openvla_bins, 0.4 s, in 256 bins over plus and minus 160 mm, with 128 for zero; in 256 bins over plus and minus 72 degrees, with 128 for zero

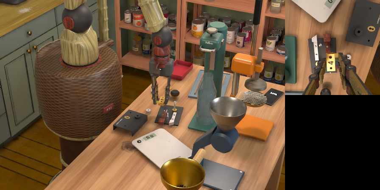R 77 14 1908, 1 85 53, -97 -12 21, 30. Camera 1116, -1 -85 -53

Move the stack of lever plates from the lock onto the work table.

107 100 187 128 128 128 44
